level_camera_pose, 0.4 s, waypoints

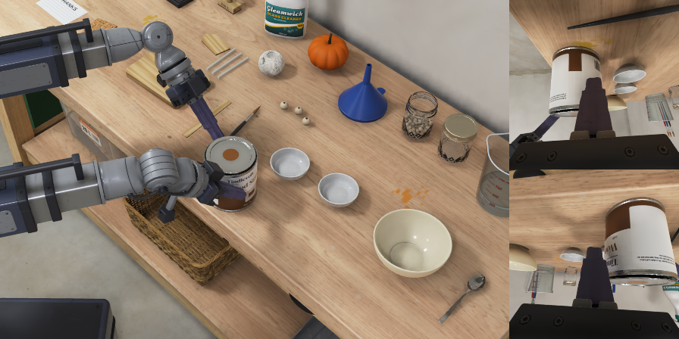R -13 1193 954, 57 73 38, -55 -1 84, 0. L -59 1192 1107, 52 73 -46, 66 0 75, 0. Camera 1283, 1 76 65, 100 -2 0
R497798488557573538445499584000 L485798527552573454566500575000

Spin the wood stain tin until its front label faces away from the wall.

R500798493545572552425500566000 L484798522547572449573500568000
